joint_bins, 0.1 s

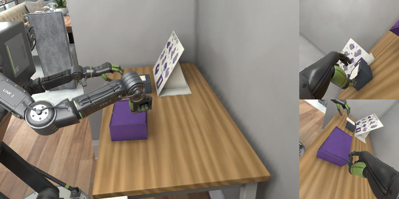R joints 59 29 -44 67 83 -82 -55, 569 -162 141, -1 0 -100, 19 98 -1, 0, tips 32 78 94, 29 110 121, 6 40 64, -10 38 59, -22 37 55. L joints -20 12 10 124 -11 -23 9, 451 341 117, 69 31 -66, -71 7 -70, 52, tips 15 -13 124, 24 -80 125, 6 -80 125, -10 -40 66, -22 -39 59. Torso joints 458. Base. Camera 621 -1114 701, 0 89 -45, 100 -3 -6

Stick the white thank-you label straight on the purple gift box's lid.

128 128 128 128 128 128 128 0 128 128 128 128 128 128 128 128 128 128 128 128 128 128 128 133 119 135 119 122 137 129 139 128 128 128 128 128 128 128 128 128 128 128 128 128 128 128 128 128 128 128
